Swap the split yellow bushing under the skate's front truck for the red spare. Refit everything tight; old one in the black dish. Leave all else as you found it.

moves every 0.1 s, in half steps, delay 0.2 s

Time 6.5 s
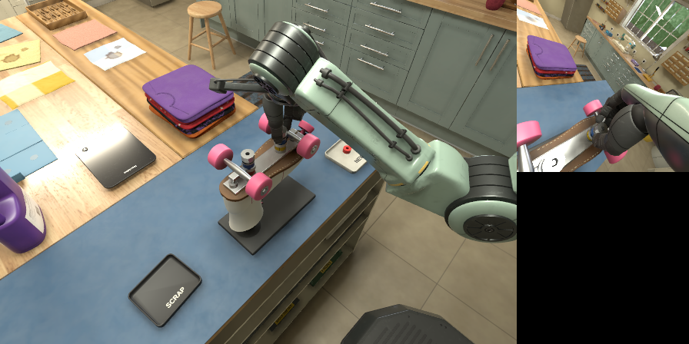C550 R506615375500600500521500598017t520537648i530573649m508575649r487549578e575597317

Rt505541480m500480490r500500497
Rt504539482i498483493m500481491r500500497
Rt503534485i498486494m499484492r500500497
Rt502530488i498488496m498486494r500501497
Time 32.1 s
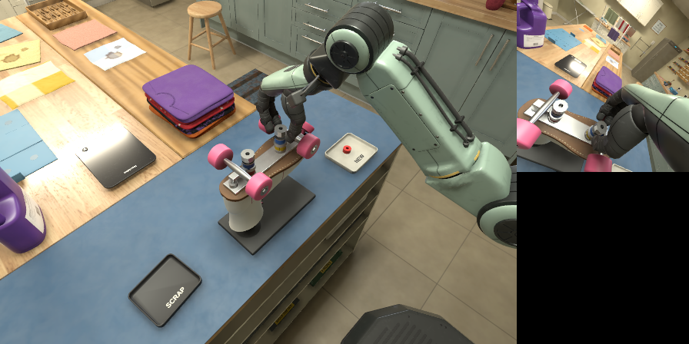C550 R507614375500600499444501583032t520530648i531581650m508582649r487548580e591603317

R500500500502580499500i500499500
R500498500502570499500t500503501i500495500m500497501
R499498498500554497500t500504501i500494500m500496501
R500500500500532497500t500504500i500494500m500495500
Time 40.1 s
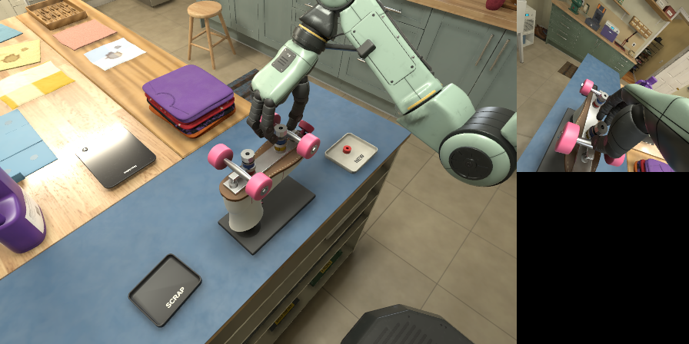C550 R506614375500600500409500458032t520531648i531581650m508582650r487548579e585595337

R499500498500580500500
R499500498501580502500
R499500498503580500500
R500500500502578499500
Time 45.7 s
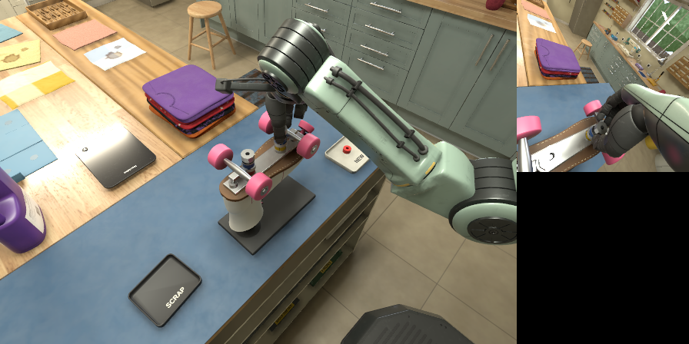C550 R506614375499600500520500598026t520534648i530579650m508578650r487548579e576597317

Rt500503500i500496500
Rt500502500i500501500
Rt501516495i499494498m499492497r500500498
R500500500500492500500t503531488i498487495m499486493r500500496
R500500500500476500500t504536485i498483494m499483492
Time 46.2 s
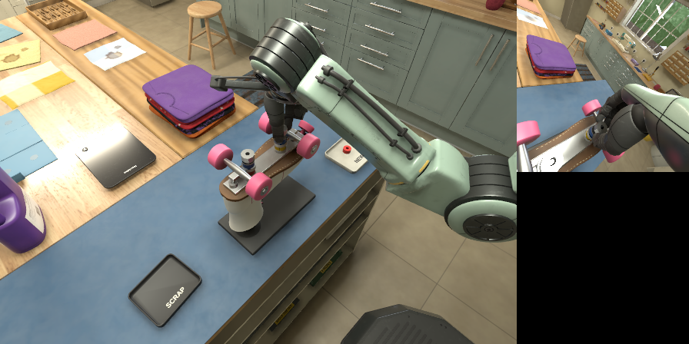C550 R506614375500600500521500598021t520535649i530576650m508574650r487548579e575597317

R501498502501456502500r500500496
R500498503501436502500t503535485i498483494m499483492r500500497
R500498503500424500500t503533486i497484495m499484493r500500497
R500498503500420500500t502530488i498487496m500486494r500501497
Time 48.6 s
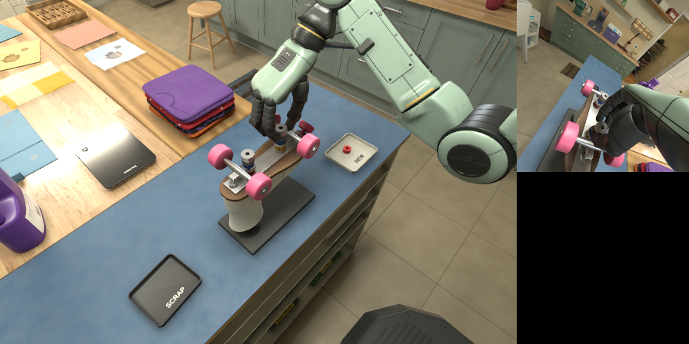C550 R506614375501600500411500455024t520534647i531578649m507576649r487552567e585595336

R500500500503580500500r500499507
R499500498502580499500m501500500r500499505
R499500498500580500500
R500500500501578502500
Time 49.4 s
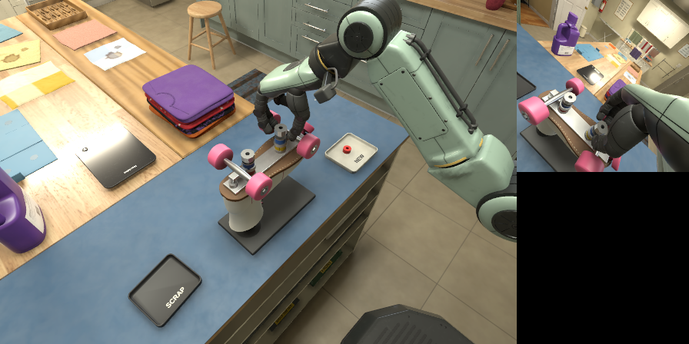C550 R507614375500600499426500568032t520531648i531582650m508581650r487548579e592603318

R497500500502580499500
R500500500502580499500
R500500500502576499500t500501500i500498500m500499500
R499500498500564497500t500504500i500495500m500495500
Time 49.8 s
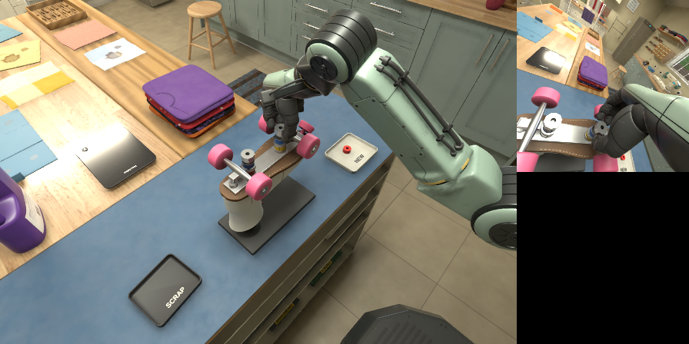C550 R506614375499600500478500598032t519531648i531582650m508581650r487548579e583601316

R499498498500546497500i500495500
R500498500499524498500t500504500i500494500m500495500
R500500500499504498500t500504500m500496500
R500500500500482500500
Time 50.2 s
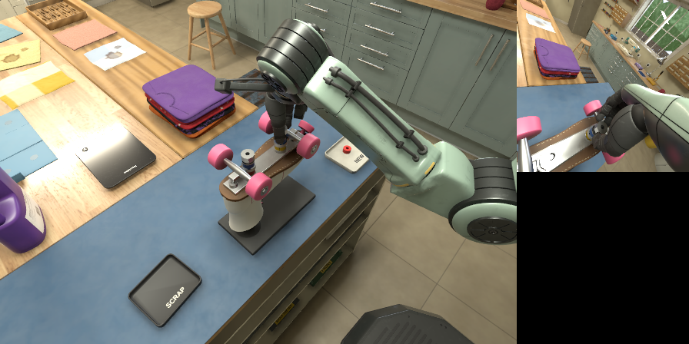C550 R506614375500600500519500598025t519534648i531578650m508578650r487548579e576597317

R500500500500464500500t501507498i499496499m500497499
R503500500500444500500t502522493i498489496m499491496r500501497
R500500500500426500500t503529489i498485494m499487494r500500496
R500498500500420500500t502526490i498487495m499489494
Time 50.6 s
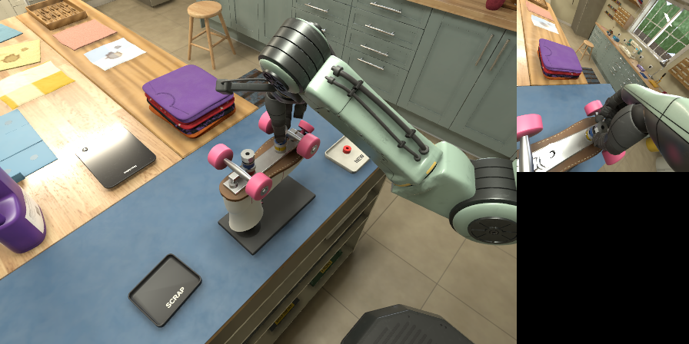C550 R506614375500600500502500600018t520537648i531574650m508574650r487548579e581600316

R501498502500420500500t502526491i498487496m500488495r500500497
R501498502500422503500t502523492m500489496r500500497
R501498502500424503500t501521493i498489496m500491496r500500497
R500498500500424500500t501517495i498491497m499492497r500501497
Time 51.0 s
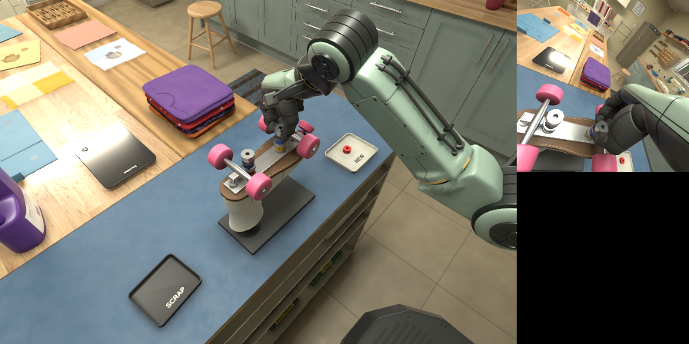C550 R506614374501600500445501583015t520538648i531573650m508573649r487548575e591603317

R498500501500424500500t500513496i498493498m500494498r500501497
R498500501498422501500t500510497i498494498m500496498r500501497
R500498500498420501500t500510498i499495499m500497499r500501497
R500500500497420500500t500509498
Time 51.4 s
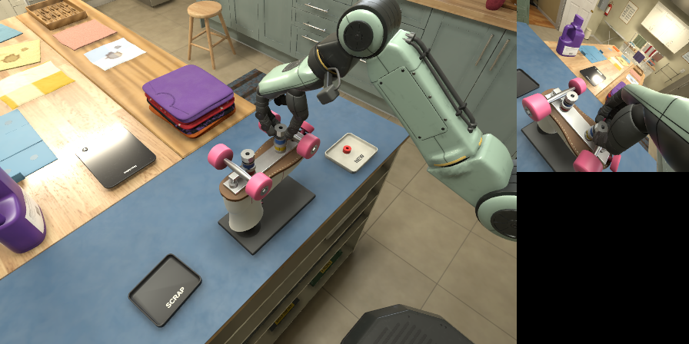C550 R506614375501600501408500538016t520538648i531573650m508573649r487549571e592602323

R500500503497420500500t500511497i499494498m500495498r500501498
R500500503497420500500t501510497r500502499
R500500500499422498500t500508498i499496499m500497499r500501499
R500500500500434500500t500503500i500498500m500499500r500500501
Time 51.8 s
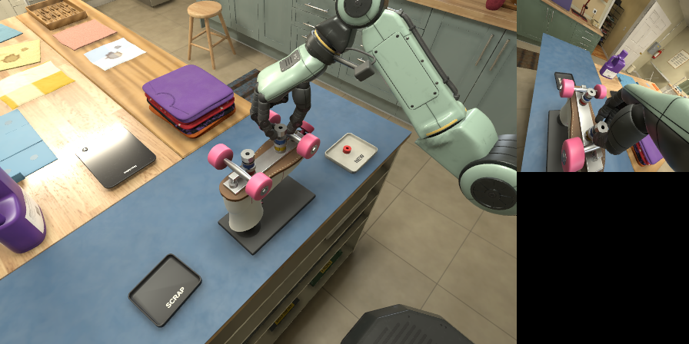C550 R506614375500600500403500477017t519537648i531573650m508574649r487551568e586597334

R500500500499450498500t500500501i500501500m500501500r500499501
R500500500499472498500t500499500
Ri500501500m500501500
Rt500499499i500501500m500501500
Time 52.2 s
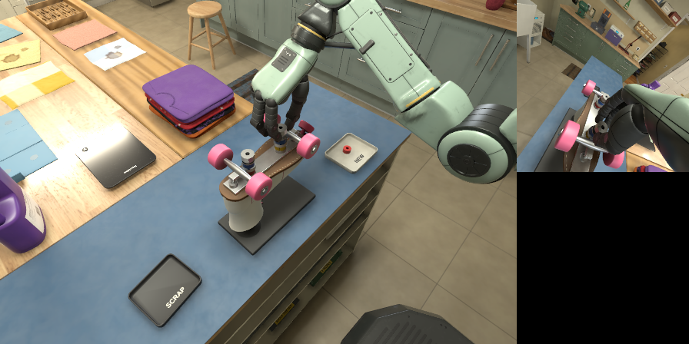C550 R506614375500600501421500439018t519536649i531573650m508574650r487551568e581592341

Rt500498499i500503500m500503500
Rt500494500i500508500m500507500r500499502
Rr500498506
Rt501497500i499504500m500504500r500499506
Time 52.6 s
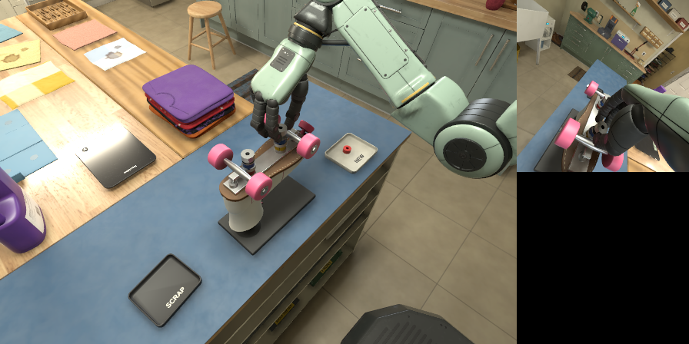C550 R506614375500600500423500436023t519534648i531576650m508577649r487551568e580591341

Rt501500500r500499507
R502500499500514500500r500499506
R502500499500532500500
R502500499500552500500r500500502
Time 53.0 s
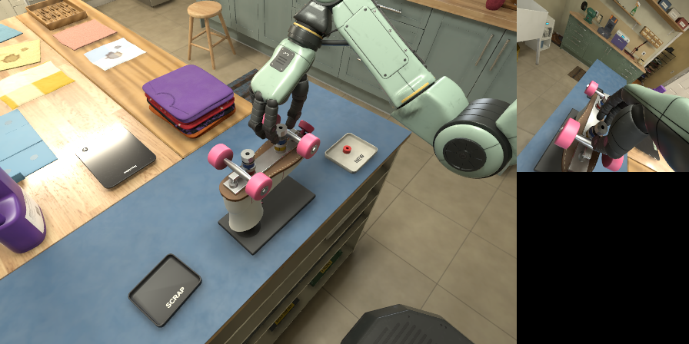C550 R506614375500600500422500437032t519530648i530582650m508582649r487549576e581592341

R500500500500570500500
R500500500500578500500
R500500497501580502500
R500500497501580502500
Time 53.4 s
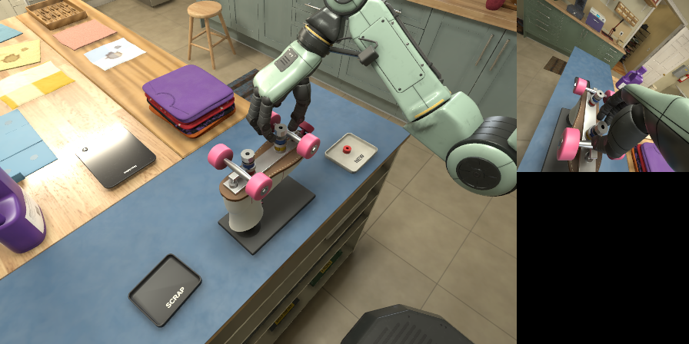C550 R506614375501600500403500477032t520531648i530582650m508582649r487548579e588598332

R500500500500580500500
R500500500502578499500
R499500498502576499500
R499500498502576499500
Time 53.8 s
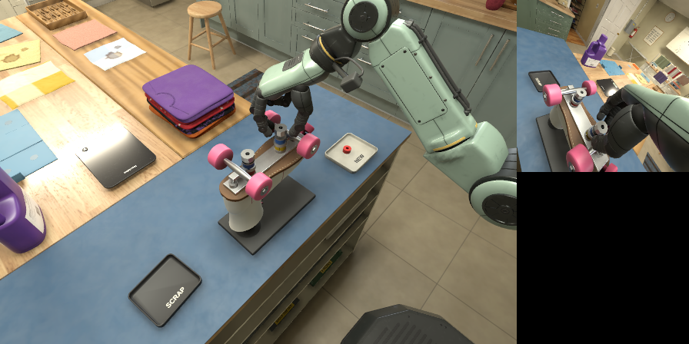C550 R507614375500600499407500538032t520531648i530582650m508582649r487548579e592603321

R499500498502576499500
R499500498502578499500
R497500500502580499500
R497500500502580499500
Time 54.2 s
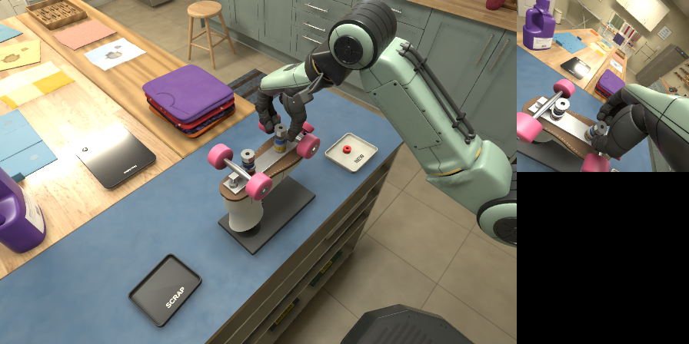C550 R507614375500600499444500583032t520531648i530582650m508582649r487548579e589603316

R500502500500580497500t500499500
R500500500500568497500t500503500i500496500m500497500
R499500498500552497500t500504500i500495500m500496500
R499500498499532498500i500495500m500496500
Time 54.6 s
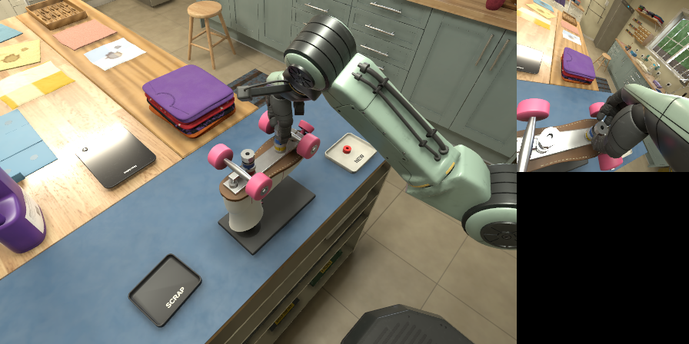C550 R506614375499600500502500600032t519530648i530582650m508582649r487548579e579599316

R500498500500512500500t500504500i500495500m500496500
R502498499500490500500t500503500m500496500
R502498499500472500500t500500501
R500500500500452500500t501516495i499491497m500494497r500500499
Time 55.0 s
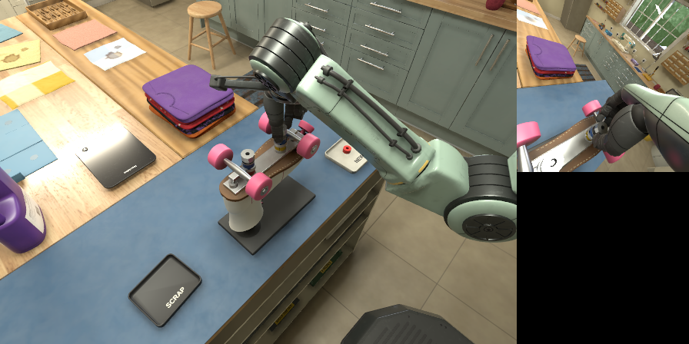C550 R506614375500600500521500598022t520535648i530575650m508577650r487548579e576597317

R501500502500432500500t503528490i498486495m499489495r500500496
R503500500500422500500t503531488i498485494m499488494
R501500502500420500500t503530488i498483494m499487494r500500496
R501500502500420500500t503529489m500487495r500500497
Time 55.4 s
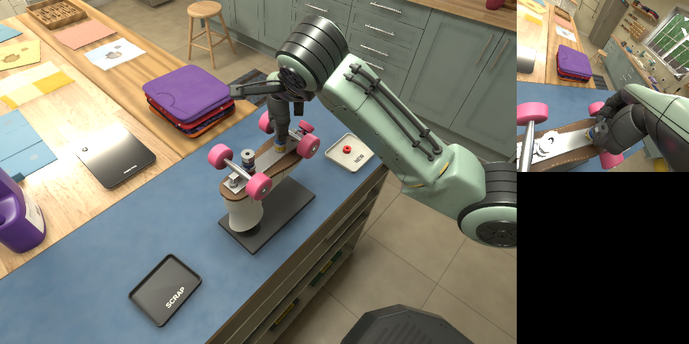C550 R506614374500600500479500598016t520539648i531573650m507573648r487548577e585601316

R501500502500422503500t502526490i497485495m500488495r500500497
R500500503500424503500t502522492i497488496m500490496r500501497
R500500503500424500500t501519494i497490497m500492497r500501497
R500500503500422500500t501514496i498492497m501495498r500501497
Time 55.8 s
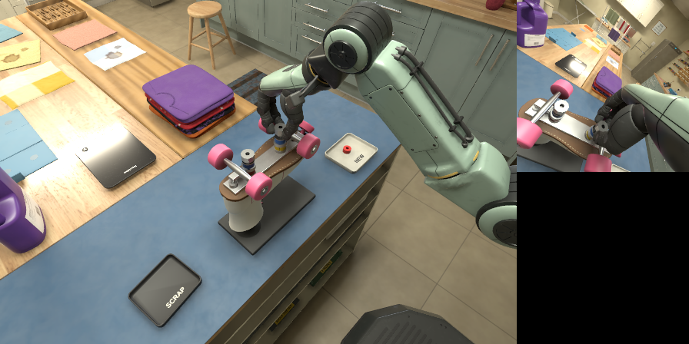C550 R506614374500600500427500568015t520539648i531572650m507573648r487548573e592603318

R500500503498420501500t501512497i498493498m501496499r500501497
R500500503498420501500t500510497
R501500502498420501500i499494498r500501498
R500500500497418500500t500510497r500502499
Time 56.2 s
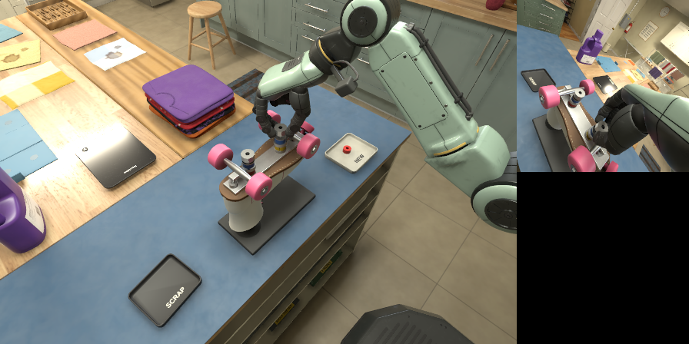C550 R506614375500600501401500515016t520538648i531573650m508574649r487550569e591601327

R498500501499418498500
R498500501499428498500t501512497
R500498500497444500500t501513496i498493498m500494498
R500498500498462501500t501514496
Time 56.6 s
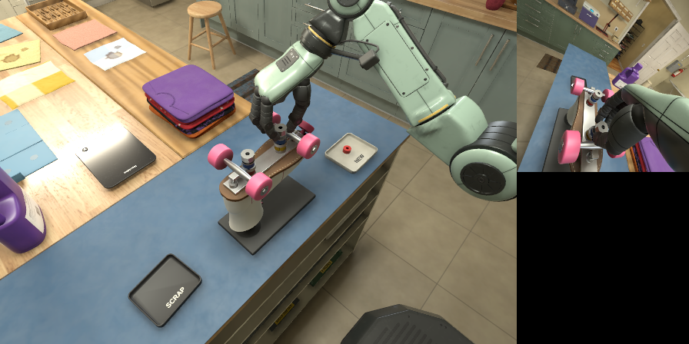C550 R506614375500600501411501455016t520538648i531572650m508574649r487552568e583594338

hold
hold
R500500500499500498500t501508498i499495499m500497499
hold
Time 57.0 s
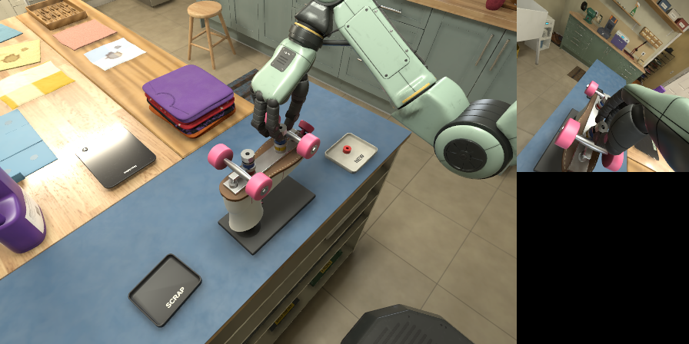C550 R506614375499600500423500436016t520538648i531573650m508574649r487552568e581592341

hold
R500490500500502500500t500508498i499495498
R500480500500504500500m500497499
R500476500500510500500t500507498i499496498
